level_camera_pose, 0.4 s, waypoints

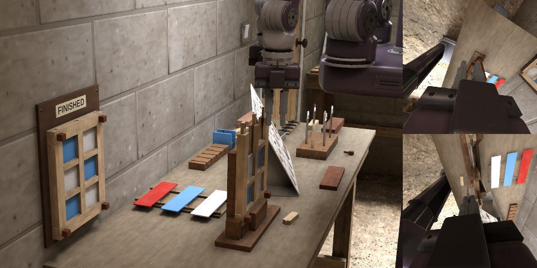R 176 342 1594, 1 100 2, -93 0 37, 4. L 167 345 1337, 1 100 0, -99 1 13, 19. Base. Camera 710, 0 27 96, 100 -1 0
R544585649501600502407500537004 L542586584501600500401501513019 B500500500

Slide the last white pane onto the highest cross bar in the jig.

R542586650501600502407500537000 L542586585501600500401501513019
